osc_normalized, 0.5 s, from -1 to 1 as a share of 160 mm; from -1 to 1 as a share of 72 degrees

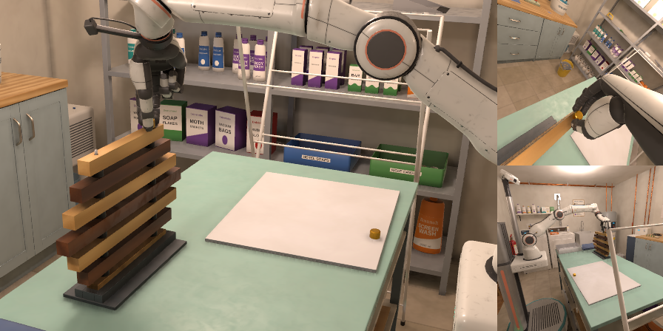R 841 -41 311, 1 1 -100, 44 -90 0, 17, tips 20 47 177, 34 85 178, 8 87 178, -14 60 80, -31 59 72. Base. Camera 221 1047 664, 32 -88 -34, -94 -35 2

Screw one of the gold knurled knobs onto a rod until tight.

[-0.004, -0.004, 0.003, -0.005, 0.002, 0.280, 0.60, 0.000, -0.027, 0.000, 0.002, 0.032, 0.001, 0.000, 0.033, 0.001, 0.000, 0.000, 0.000, 0.000, 0.000, 0.000, 0.000, 0.000, 0.000]
